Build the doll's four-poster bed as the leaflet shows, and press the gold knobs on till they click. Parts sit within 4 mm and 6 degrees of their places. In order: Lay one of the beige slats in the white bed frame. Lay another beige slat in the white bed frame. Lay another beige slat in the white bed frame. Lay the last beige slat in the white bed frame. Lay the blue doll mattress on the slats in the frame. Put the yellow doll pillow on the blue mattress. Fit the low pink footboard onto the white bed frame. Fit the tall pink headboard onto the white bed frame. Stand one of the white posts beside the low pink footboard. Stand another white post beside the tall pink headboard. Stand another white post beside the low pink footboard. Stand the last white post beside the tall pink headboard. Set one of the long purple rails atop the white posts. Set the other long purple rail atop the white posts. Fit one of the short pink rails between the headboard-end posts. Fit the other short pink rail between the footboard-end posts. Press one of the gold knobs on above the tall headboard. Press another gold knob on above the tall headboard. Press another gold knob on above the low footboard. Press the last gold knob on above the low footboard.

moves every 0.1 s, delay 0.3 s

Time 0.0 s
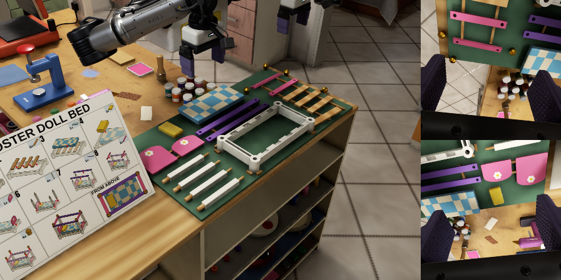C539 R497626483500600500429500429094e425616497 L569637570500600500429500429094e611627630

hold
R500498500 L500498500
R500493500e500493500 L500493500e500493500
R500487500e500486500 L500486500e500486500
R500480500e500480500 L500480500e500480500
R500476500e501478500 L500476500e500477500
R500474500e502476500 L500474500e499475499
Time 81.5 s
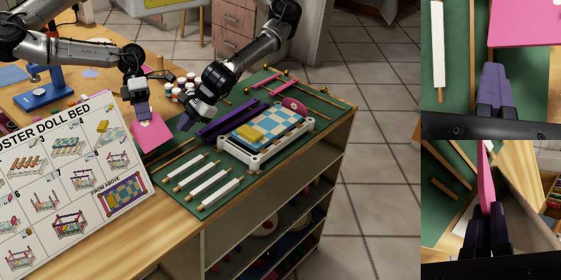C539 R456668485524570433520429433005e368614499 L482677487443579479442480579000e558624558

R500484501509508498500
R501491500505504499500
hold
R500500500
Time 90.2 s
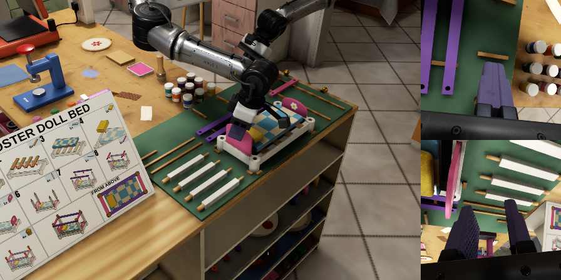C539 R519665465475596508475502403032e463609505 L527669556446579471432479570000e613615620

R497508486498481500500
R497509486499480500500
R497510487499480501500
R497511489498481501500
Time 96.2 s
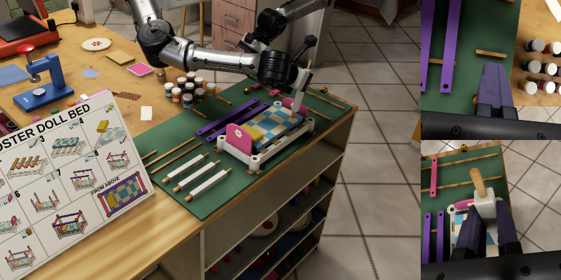C539 R570646503560553560571500429016e468624510 L527669557446579471432479570000e614614620

R506527506
R501517500
R500507499
hold
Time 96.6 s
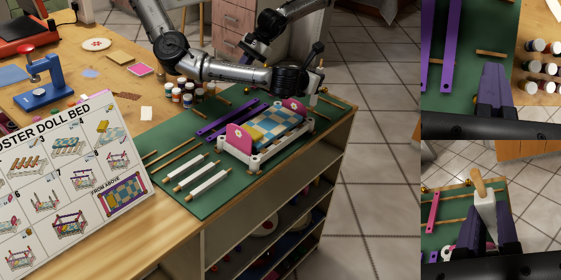C539 R582653515566534567571500429016e476635518 L527669557446579472432479570000e614614620

R500500500
R500501500
R500504500499501500500
R500508501
R499510501
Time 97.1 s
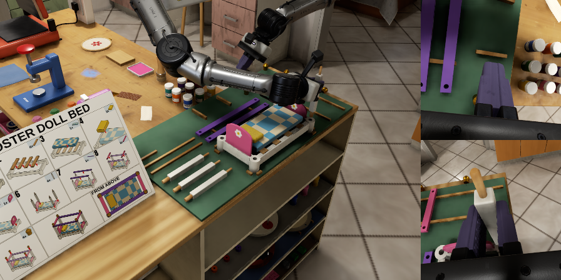C539 R582658515566534567571501429016e478637519 L527669557446579471432479570000e614614620

R499509500
hold
hold
hold
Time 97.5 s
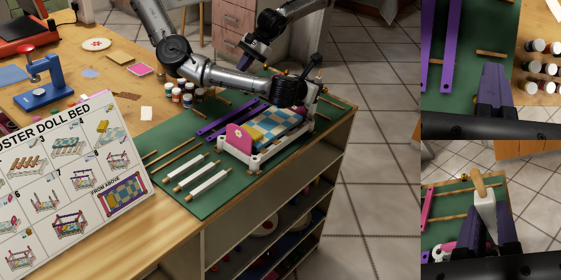C539 R582660516567534566570500429016e477638520 L527669557446579471432479570000e614614620

R500505500
R500509500
R500511500
R500508500
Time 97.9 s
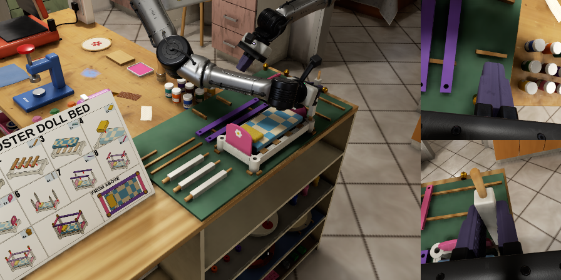C539 R582662515567534566570500429016e477638520 L527669557446579471432479570000e614614620

R500506500
R500503500500500500517
R500502500
hold
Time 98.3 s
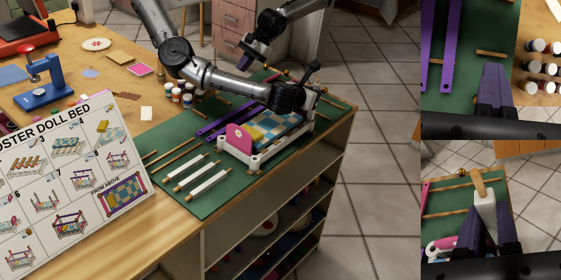C539 R582666515567534566570500429016e478640521 L527669557446579471432479570000e614614620

hold
hold
hold
hold
